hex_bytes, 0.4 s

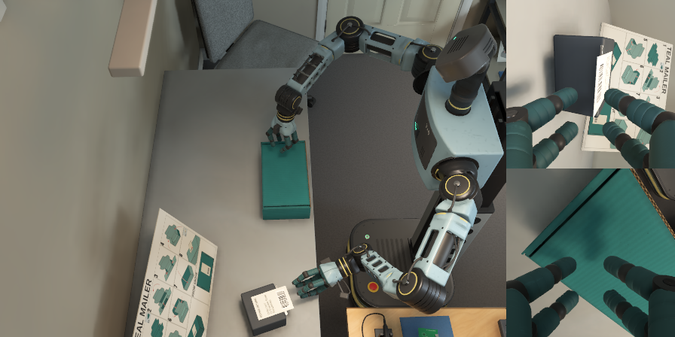R 30 1463 1067, -11 99 -12, 75 1 -66, 24, tips 18 -20 131, 19 20 131, -19 20 131, -19 -20 131. L 75 1527 555, -90 29 -33, -26 -96 -13, 23, tips 18 20 131, 19 -20 131, -19 -20 131, -19 20 131. Base. Camera 2409, -4 83 55, 100 5 0

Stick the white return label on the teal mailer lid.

7EE6657FE78C9461C8CA48008008008008008008008008008008008008198068217DD7E7823CB8800800800800800800800800800800800800800800800
